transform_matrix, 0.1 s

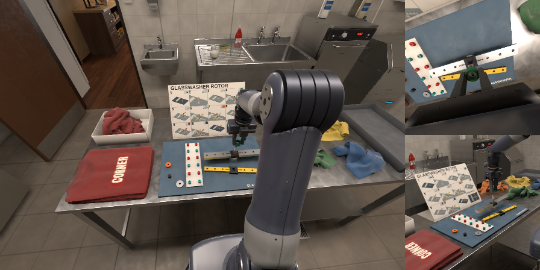R 513 -63 152, 0 0 -100, 0 -100 0, 29. Base. Head -6 45. Camera 22 146 706, 70 -7 -71, -10 -100 0
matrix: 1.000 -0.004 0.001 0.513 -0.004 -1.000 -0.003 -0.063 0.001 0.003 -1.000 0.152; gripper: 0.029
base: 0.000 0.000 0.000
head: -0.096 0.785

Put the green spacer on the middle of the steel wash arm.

matrix: 1.000 -0.005 0.004 0.516 -0.005 -1.000 0.000 -0.059 0.004 0.000 -1.000 0.138; gripper: 0.001
